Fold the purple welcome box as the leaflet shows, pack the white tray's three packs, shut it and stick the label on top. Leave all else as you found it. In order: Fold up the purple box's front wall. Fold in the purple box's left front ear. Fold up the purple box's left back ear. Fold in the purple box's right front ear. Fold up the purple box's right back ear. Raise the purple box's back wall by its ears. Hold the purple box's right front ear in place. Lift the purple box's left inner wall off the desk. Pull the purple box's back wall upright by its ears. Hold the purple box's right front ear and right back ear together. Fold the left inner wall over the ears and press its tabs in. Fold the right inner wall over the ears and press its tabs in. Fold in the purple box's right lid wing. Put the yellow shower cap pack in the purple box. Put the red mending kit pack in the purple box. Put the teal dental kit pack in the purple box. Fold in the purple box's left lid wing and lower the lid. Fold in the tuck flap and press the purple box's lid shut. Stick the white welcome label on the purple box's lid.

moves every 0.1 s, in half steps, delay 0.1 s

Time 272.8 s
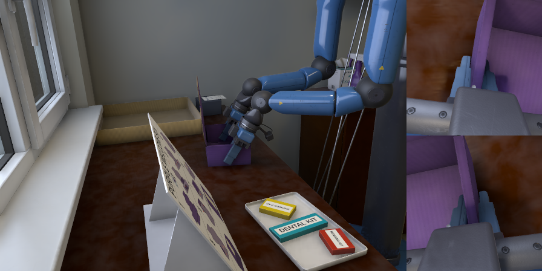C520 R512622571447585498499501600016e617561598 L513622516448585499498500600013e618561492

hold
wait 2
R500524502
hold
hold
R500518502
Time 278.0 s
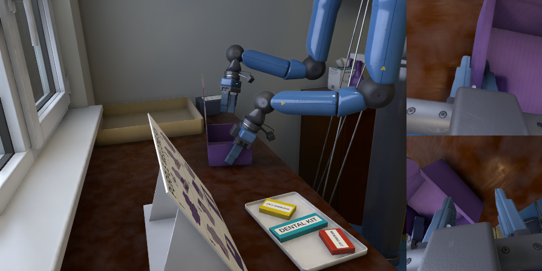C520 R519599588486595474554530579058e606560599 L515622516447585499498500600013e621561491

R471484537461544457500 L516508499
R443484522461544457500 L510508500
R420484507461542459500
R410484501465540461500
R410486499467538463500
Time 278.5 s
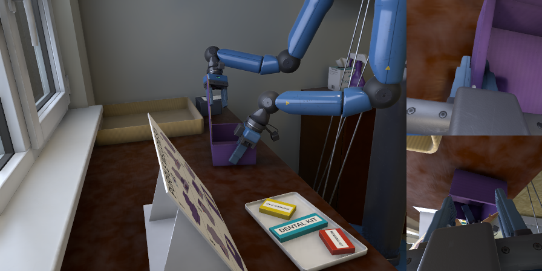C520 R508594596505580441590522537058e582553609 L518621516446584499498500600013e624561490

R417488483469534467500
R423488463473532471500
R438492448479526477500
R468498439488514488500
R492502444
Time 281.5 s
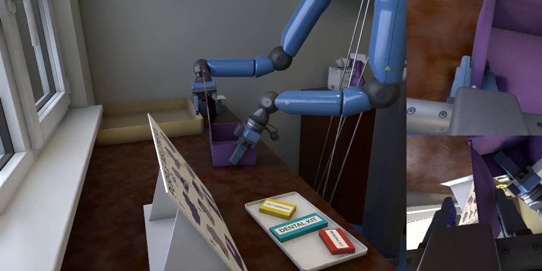C520 R498590560505557418600496503058e575550602 L518622516447585499497500600013e623561490

R504500496500494500500
R506500496500494500500
R504500496500494500460
R502500498500498500472
R500500500500500500500
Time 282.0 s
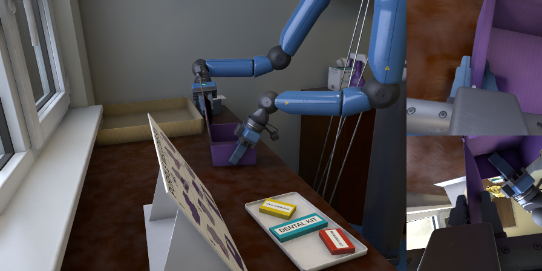C520 R500590559509557418600497509014e573549601 L518622516447585499497500600013e623561490

hold
hold
L500510502500502504510
L500512506500502504507
R500500498
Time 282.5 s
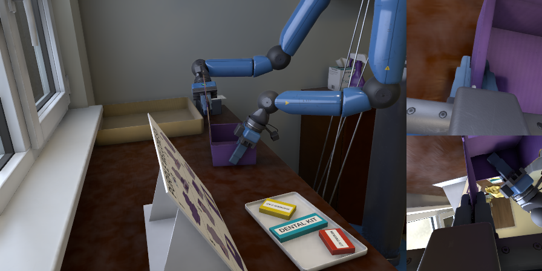C520 R500590559510557419599496510009e573549601 L518622516447585498497500600013e623561490

R504500498
R506500498
R508500498
R506500498
hold
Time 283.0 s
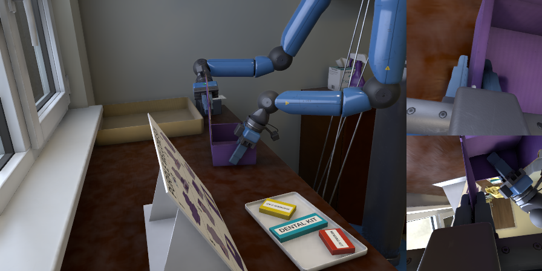C520 R501590559509557419600497509009e575550601 L518622516447585500499499600020e623561490

hold
L498510500498498504540
L496508500498498504540
L494504502498498504540
L494498502500498504537
L496476502
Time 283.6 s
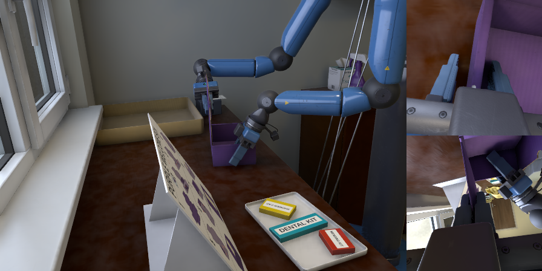C520 R501590559509558419600497509009e575550601 L517621516447585500499500600052e623561490

L498448500498502502500
L504418492498506496500
L511406476498512490500
L518432449497526478500
L521466421495538468500
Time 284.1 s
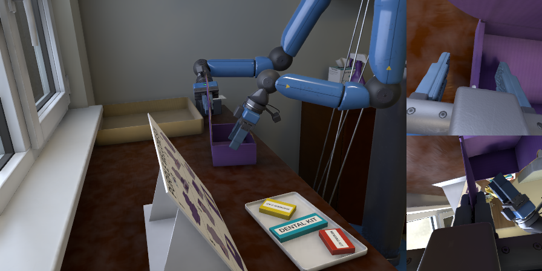C520 R501590559509557418600497509009e575550601 L518605514450586501504500600067e624561490

L523490403495540466500
L527502397493536470500
L535508393493526478500
L542506391495518484500
L544506391494514488500
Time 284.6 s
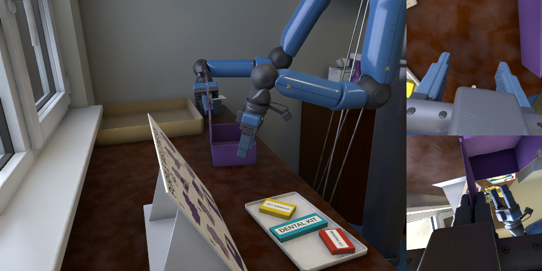C520 R501590559510557419600496509009e575550601 L526602488477597509535500594067e618561490

L544508391492514490500
L544508391492514488500
L542508389494514488500
L542512389494514488500
L541518395492512490500
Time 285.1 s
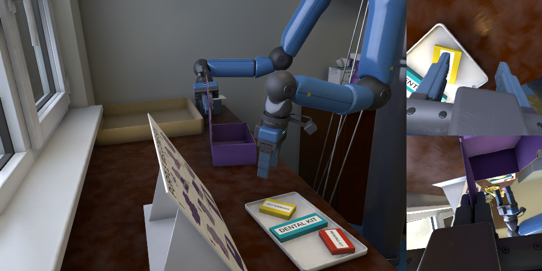C520 R501590559509557419600497509009e575550601 L539604455489599506549500587067e616561488

L533524417494510492500
L524526441496508494500
L513518468
L502506490
L500500498
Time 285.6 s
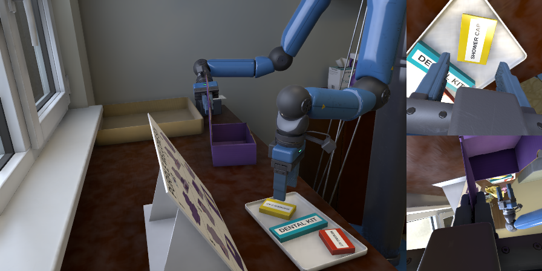C520 R501590559509557419600497509009e575550601 L545610439495600504555499583067e612560484

hold
hold
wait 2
L502498500
hold
hold
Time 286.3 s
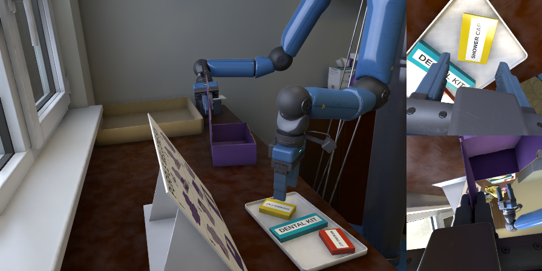C520 R501590559509557419600497509009e575550601 L545609439495600503555500583067e612560484

hold
L490522508498500500496
L479544515498498500500
L481546515
L488540510
L494534504500500500500
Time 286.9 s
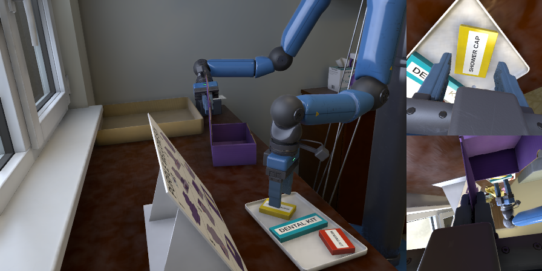C520 R501590559509557419600497509009e575550601 L542617441496600502554500584063e612560484

L498528502
L502516500
L502506500
hold
hold
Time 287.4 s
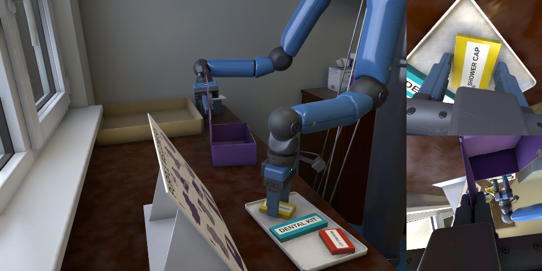C520 R501590559509557419600497509009e575550601 L542623442496600502554500584063e611560484

L500498500500500500497
hold
hold
hold
L500500500500500500497
hold
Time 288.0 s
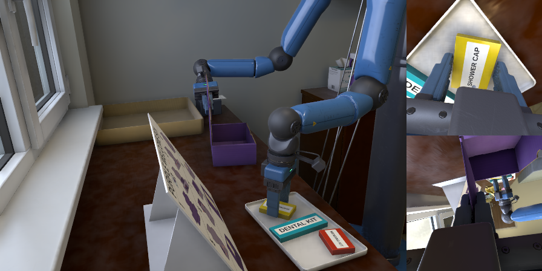C520 R501590559509557419600497509009e575550601 L542623442496600502554500584057e611560484

L500500500500500500497
hold
L500498500500500500497
hold
L500496500500500500497
L500474504
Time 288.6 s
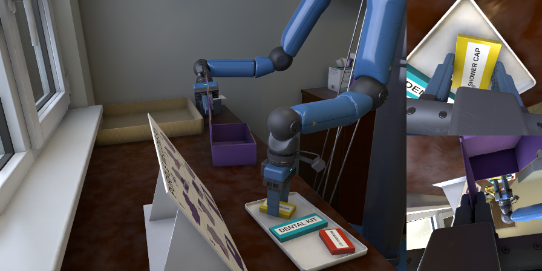C520 R501590559509557419600497509009e575550601 L541623442496600502554500584054e611560484

L498450514500498500497
L484446550500490500500
L473456587500484500500
L469466605500480500500
L466474611502480500500
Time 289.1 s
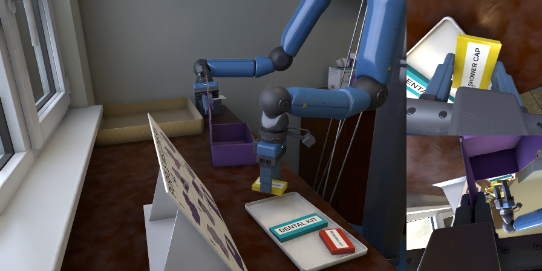C520 R501590559509557419600497509009e575550601 L537611455496600501547501588054e613561486

L464476611502480500500
L464476611502478500500
L464476611502478500500
L464476611500480500500
L468478613500480500500
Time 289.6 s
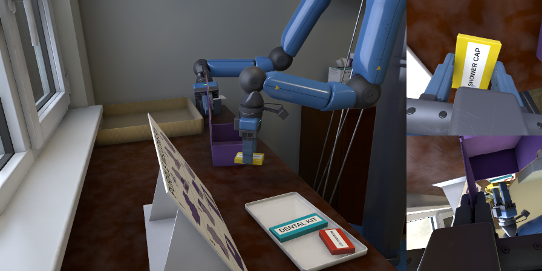C520 R501590559509557419600497509009e575550601 L528604486495600501528501596054e610560489

L474482615502480500500
L484488616502482500500
L492494618502484502500
L496498618502484500500
L496498618502486500500
